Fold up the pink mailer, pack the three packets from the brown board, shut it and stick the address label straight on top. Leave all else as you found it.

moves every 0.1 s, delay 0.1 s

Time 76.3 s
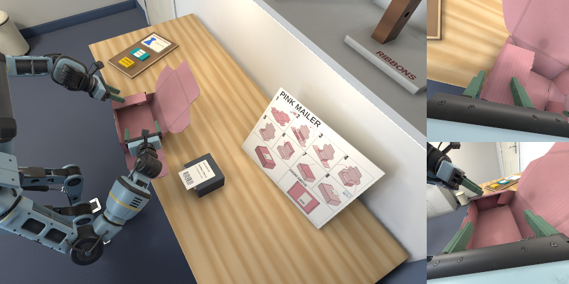C557 R428709402469524592595500532106e399716293 L401708441557578526552490415054e328701482

R498499500
hold
hold
hold
R507501501500501499466
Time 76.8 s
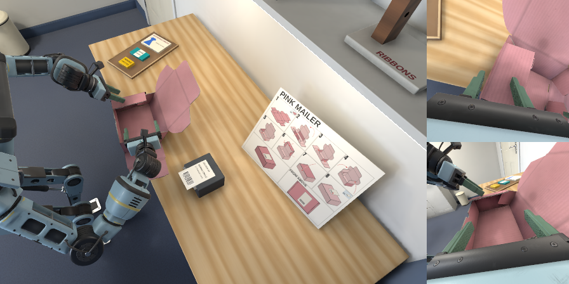C557 R427708402469524592595500532106e399716293 L401708441557578526552490415054e328701482

R513503502501501498500
R512505502501501499500
R507508501500501501500
R503509501498501504500
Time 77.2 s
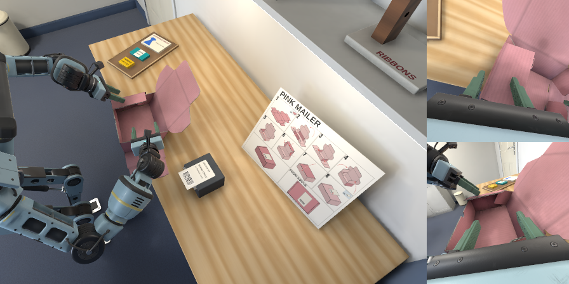C557 R431710403471523593595498530072e400716294 L401708441557578526552490415054e328701482

R500509501498501505500
R495508499
R490509497499500501500
R486510497499499499500
